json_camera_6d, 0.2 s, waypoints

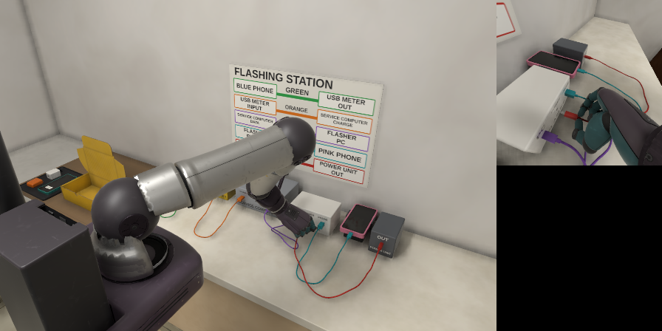R 176 208 1209, 21 59 78, 83 31 -46, 0, tips 17 36 107, 19 56 107, 7 45 63, -10 43 57, -22 42 52. Base. Camera 1723, -2 -88 -47
{"arm": {"position": [0.176, 0.208, 1.209], "rotation": [0.514, -0.746, 0.423, 0.832, 0.315, -0.457], "gripper": 0.000, "thumb": [0.017, 0.036, 0.107], "index": [0.019, 0.056, 0.107], "middle": [0.007, 0.045, 0.063], "ring": [-0.010, 0.043, 0.057], "little": [-0.022, 0.042, 0.052]}, "base": [0.000, 0.000, 0.000]}

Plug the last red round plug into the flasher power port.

{"arm": {"position": [0.178, 0.207, 1.210], "rotation": [0.516, -0.744, 0.424, 0.831, 0.315, -0.459], "gripper": 0.000, "thumb": [0.018, 0.041, 0.105], "index": [0.019, 0.053, 0.105], "middle": [0.007, 0.045, 0.064], "ring": [-0.011, 0.042, 0.057], "little": [-0.021, 0.041, 0.052]}, "base": [0.000, 0.000, 0.000]}
